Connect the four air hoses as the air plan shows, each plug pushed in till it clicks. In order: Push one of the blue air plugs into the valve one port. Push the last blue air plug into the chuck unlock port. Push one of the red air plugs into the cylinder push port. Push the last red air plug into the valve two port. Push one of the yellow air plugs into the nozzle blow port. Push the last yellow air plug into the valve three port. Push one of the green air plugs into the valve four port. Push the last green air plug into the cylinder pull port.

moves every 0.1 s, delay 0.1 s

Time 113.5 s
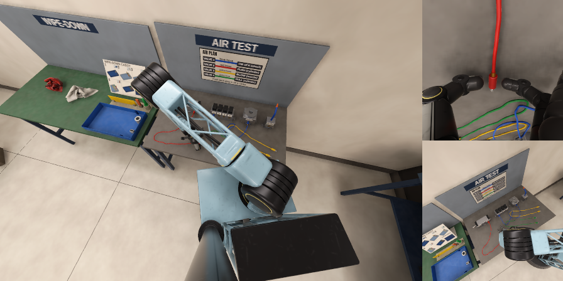C563 R477770380521597507494494600030t500472658i530625657m500526660r470625657e454591347

hold
hold
hold
R500500500t500501500m500499500
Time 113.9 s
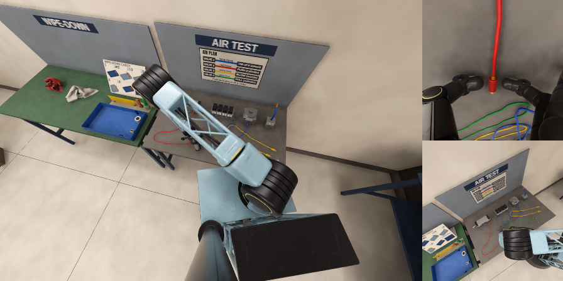C563 R477772380521598507494494600030t500472658i530625657m500526660r470625657e454592347

Rt500504500m500495500
R501499500
Rt500504500m500495500
R501500500500499500500t500503500m500495500
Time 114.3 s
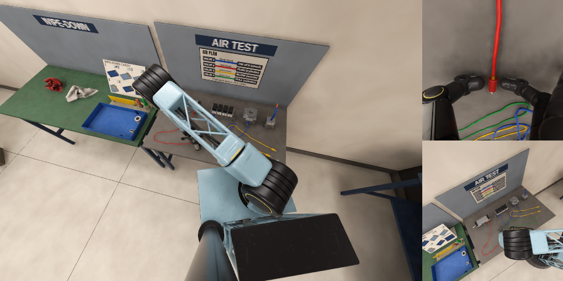C563 R477771380521598507494494600023t500475658i530625657m500522660r470625657e454592347

R500500500t500503500m500495500
Rt500503500m500495500
Rt500504500m500495500
R500500499500499500500t500504500m500495500
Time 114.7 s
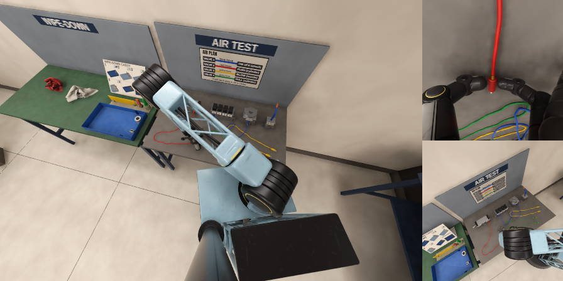C563 R477771380521598507493494600015t500478658i530625657m500516660r470625657e454591347

R500499500t500504500m500495500
R500494500t500500499m500499500
R501488500t500505497i500498501m500491495r500498502
R501478500t500510493i500495504m500483488r500494505
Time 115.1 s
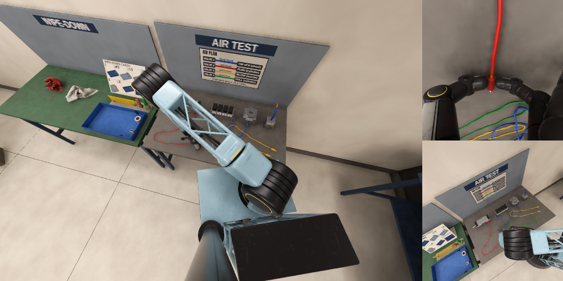C563 R477770380521598507492494600009t500481658i530624657m500513660r470625657e454591347

R501468501t500516491i500492506m500477485r500491508
R503458503500498503500i500492506m500482490r500492507
R500509500500500500500t500499503i500505496m500504506r500505495
Rt500501503m500502505
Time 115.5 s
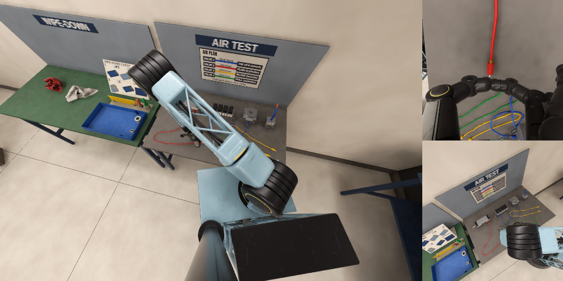C563 R478757381518598508491493599000t500487655i530616664m500504655r470617664e458579346

Rt500503502
Rt500505501
Rt500502499m500499500r500506495
R502497500t500502498i500499500m500496498r500505496
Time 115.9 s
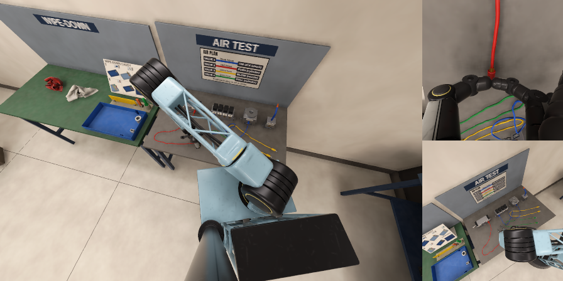C563 R477765380521598507492494600000t500487659i530625657m500507660r470619662e455586346

R499490501t500497499m500503499r500505496
R499479500t500489500i500500499m500513500
R502468499t500486500m500518501
R502467499i500501499m500516501
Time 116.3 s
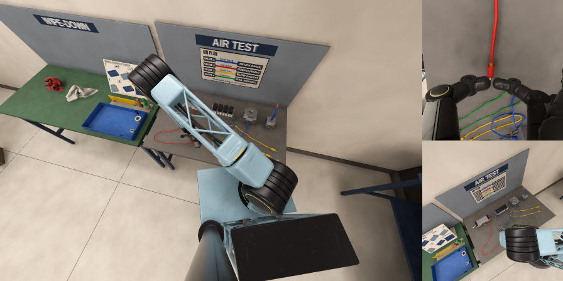C563 R477760380521598508492494600008t500482658i530623657m500513659r470623658e456582345

R501480499500502500500i500500501r500502498
R502496498500502500500t500496500
R502510498t500498500i500500501m500501500
R501515499
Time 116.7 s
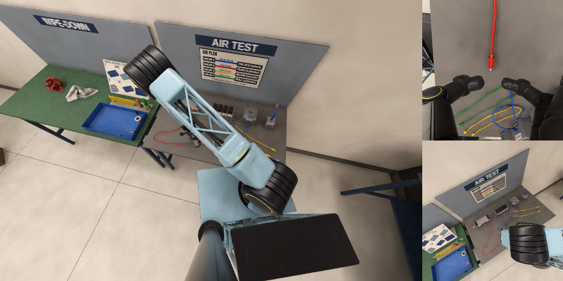C563 R478753379520598508494493600030t500473658i530625657m500526660r470623659e457574343

R500512500
Rr500503497
Ri500501499
hold
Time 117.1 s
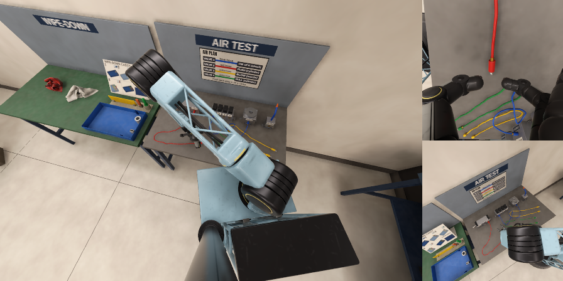C563 R478757379520598507494494600031t500472658i530624658m500526660r470623659e457578344

hold
R500505500
R499513500i500502498
R499519500500501501500
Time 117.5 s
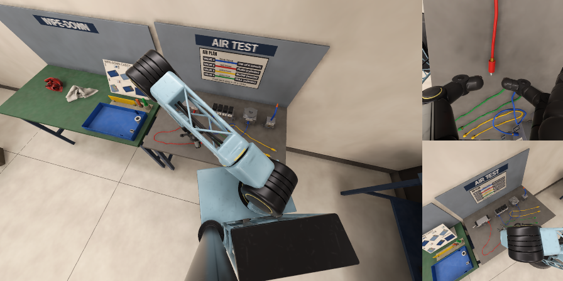C563 R478758379520598508494494600031t500472658i530623658m500526660r470622659e456578344

R498520501
R499518501
R500516499
R500514499
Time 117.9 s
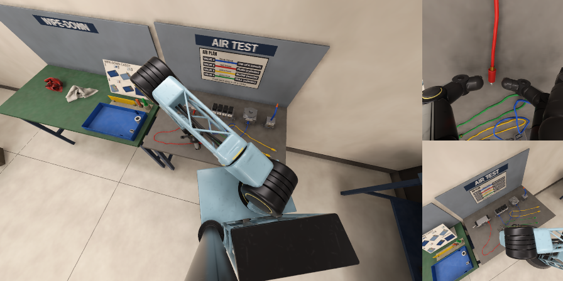C563 R477766379520598507495494600031t500472658i530623659m500526660r470622659e455585347

R500512500501500500500
R501510500
R500507500
R500504500
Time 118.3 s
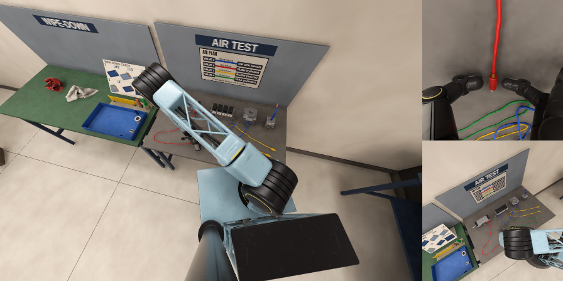C563 R477771379520598508495493600031t500472658i530623659m500526660r470622659e454590347

hold
hold
R500500500t500502500i500502498m500498500r500502498
R500499500500499500500t500505500m500495500
hold
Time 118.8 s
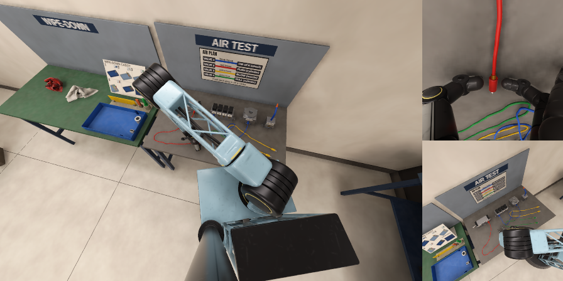C563 R477771379520598508495493600029t500473658i530622659m500525660r470622659e454591348

Rt500504500m500495500
Rt500503500m500495500
R500500500500499500500t500503500m500495500
Rt500503500m500495500
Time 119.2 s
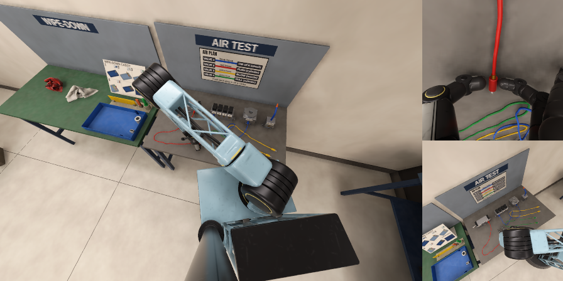C563 R477771379520598508494493600018t500477658i530622660m500519660r470621660e454591347

Rt500504500m500495500
R501500500t500504500m500495500
R501499500t500504500m500495500
R501494500t500502498i500502498m500496498
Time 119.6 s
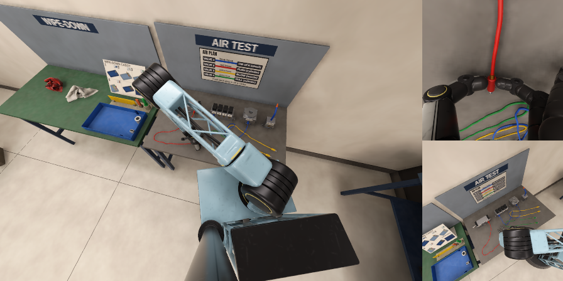C563 R477771379520598508493493600011t500480659i530622660m500514660r470621660e454591347

R500488500t500507495i500499500m500487492r500499500
R500478500t500512491i500496504m500479485r500496503
R501468500499499500500t500514491i500493505m500478485r500493505
R503458503500498503500t500516490i500493505m500477485r500494504
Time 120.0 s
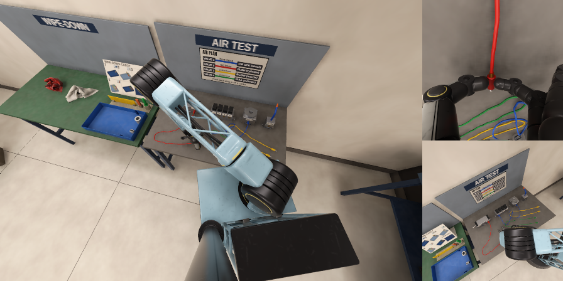C563 R477765379520598508493493599007t500481658i530618663m500512659r470615665e455587346

R506453506500496507500t500517490i500492506m500477486r500496503
R508460509501494510500i500492505
R510471511501493511500t500513493i500492505m500484491r500501499
R510479511501493511500t500513493i500496502
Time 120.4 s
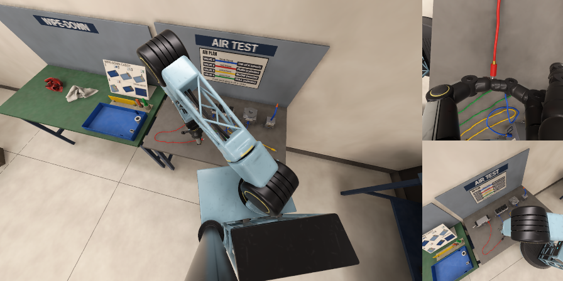C563 R479748382509599510487491599000t500486656i530608670m500504655r470608670e467568350

R498505497500502497500t500501502i500518486m500502505r500517486
R494513493t500503502r500519485
R489515490499504493500t500504501m500502504
Rt500505497i500505496m500495498r500509492
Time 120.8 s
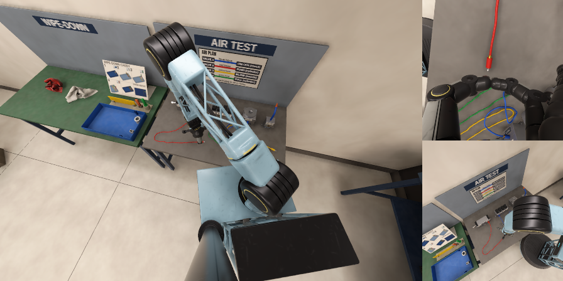C563 R479748382509599511487491599000t500486659i530621660m500506659r470617664e472565353

Rt500511493i500495504m500485491r500502498
R507502501t500511492m500483490r500502499
R505507500499502499500t500503496i500497503m500495495r500504496
R499514500498503497500t500491500i500504497m500511500r500505496
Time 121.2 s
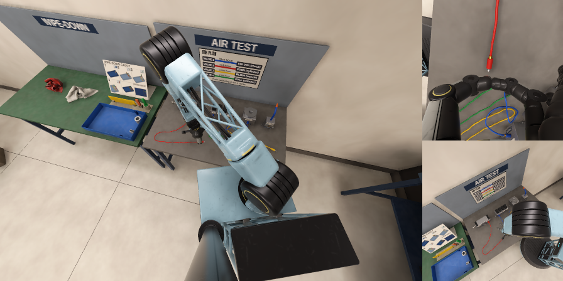C563 R478749382509599510487491599000t500488658i530619662m500505658r470619662e468567351

R500517501498503496500t500485500i500506495m500520502r500505495
R505515502498503496500t500486501m500519503
R506514501498504496500t500490500m500513502
R503516501498504496500t500495500
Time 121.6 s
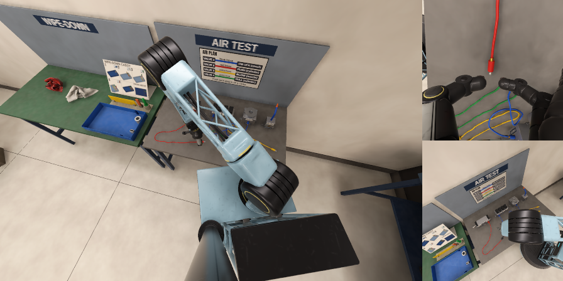C563 R480755382515599507492495600024t500475658i530624658m500522660r470624657e465573351

R502516501498503496500
R504514501499503497500t500499500
R503507501
R501503500500500499500
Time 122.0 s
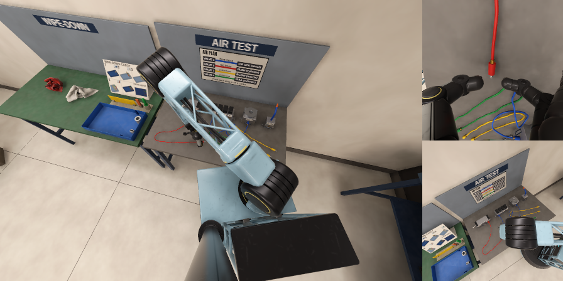C563 R482761382520598503496497600030t500472658i530624657m500526660r470624657e461582351

hold
hold
R498507500
R497514499
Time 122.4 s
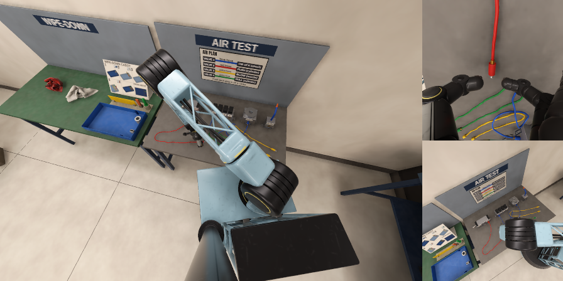C563 R482762382521598503496497600031t500472658i530624657m500526660r470624657e461582351

R496517499
R498516499
R499514500
R500512500
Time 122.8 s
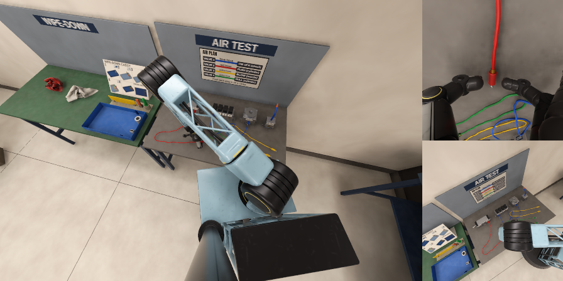C563 R481768382521598503496498600031t500472658i530625657m500526660r470624657e459587352

R500509500
R500506499
hold
hold
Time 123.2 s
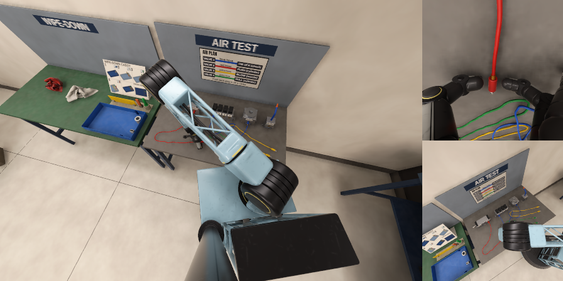C563 R481772382521598503496497600031t500472658i530625657m500526660r470624657e458591353

hold
R501501500
hold
R500502500
R500500500
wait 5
Rt500504501m500496500
R501500501500501500500t500505500m500495500
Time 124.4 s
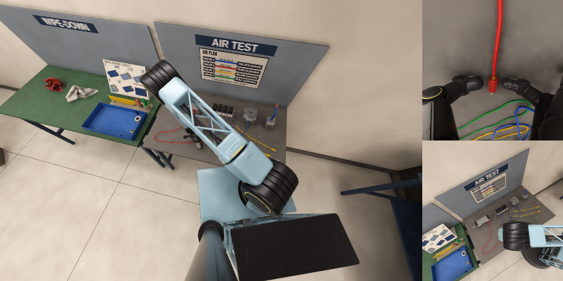C563 R481772382521598503496497600030t500472658i530625657m500526660r470624657e458592353

Rm500495500
Rt500504500m500495500
Rm500495500
Rt500503500m500495500
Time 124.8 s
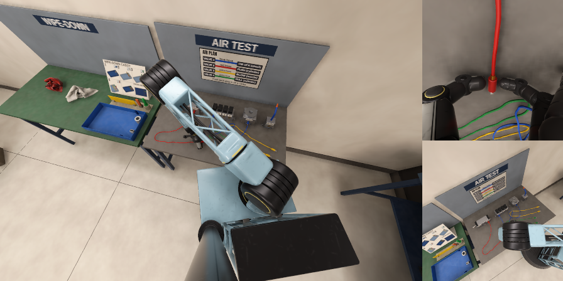C563 R481772382521598503497497600019t500477658i530625657m500520660r470624657e459592353

R500500500501501500500t500503500m500495500
Rt500504500m500495500
Rt500504500m500495500
Rt500501499m500496498r500500501
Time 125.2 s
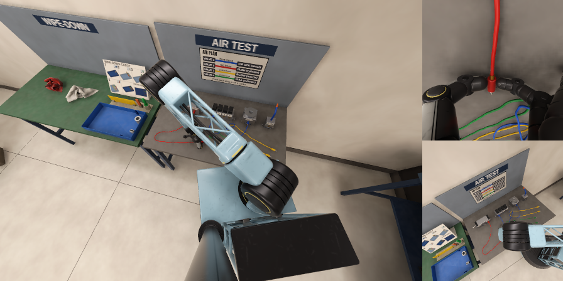C563 R481772382521598504498497600012t500480658i530625657m500515661r470624657e458592352

R500501500500501500500t500507496i500494505m500487492r500497503
Rt500512492i500493506m500478485r500493506
Rt500514491i500493506m500477484r500493506
Rt500515492i500492506m500477486r500492506
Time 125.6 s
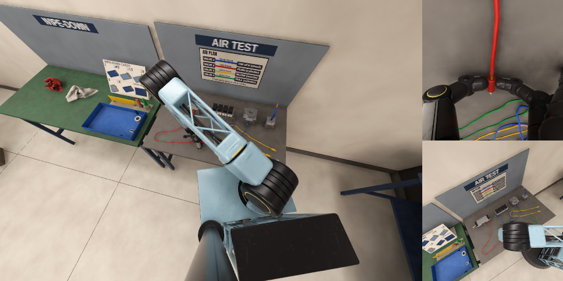C563 R481772382521598504499497600009t500481657i530621660m500513659r470622659e458592352

Rm500477486r500492506
Ri500492506r500492506
Ri500492506r500492505
Rr500492505
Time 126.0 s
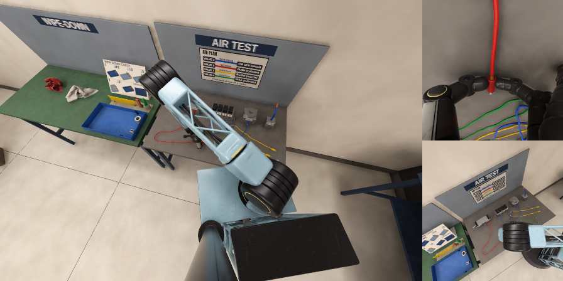C563 R481772382521598504499496600008t500482657i530618663m500513659r470613666e458592352

R500501499499500500500r500492505
R500498499i500492506r500492505
R501492499r500492505
R501482499
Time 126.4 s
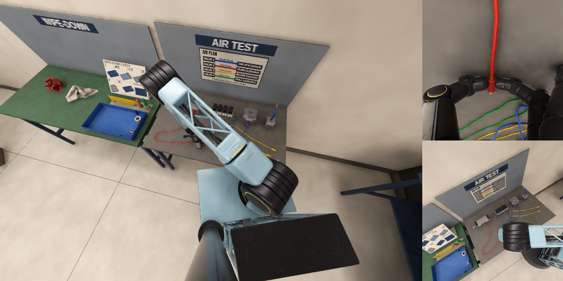C563 R481771382520598505499496600008t500482657i530616664m500513659r470603672e458591352

R501472500i500492505
R501461502500499502500i500492505r500499500
R504453505500497506500
R507454508501495509500i500494503
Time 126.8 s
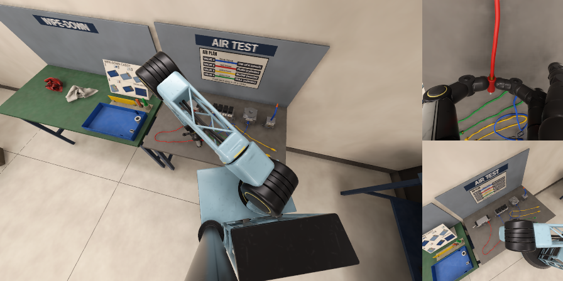C563 R481761382520598504498496600007t500482657i530606671m500513659r470598676e461581350

R509465510501493510500r500498500
R508476508501493511500
R507483509501493511500i500496502r500497501
R509486510502493511500
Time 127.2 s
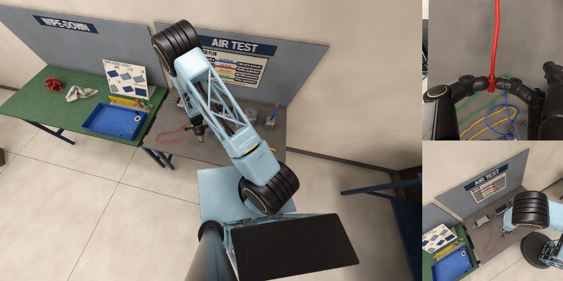C563 R483745386504600508489493599007t500482657i530600674m500513659r470595676e486561361

R509490509502493511500
R508491509503493511500
R508492510503493512500e564496525
R508492510504493512500
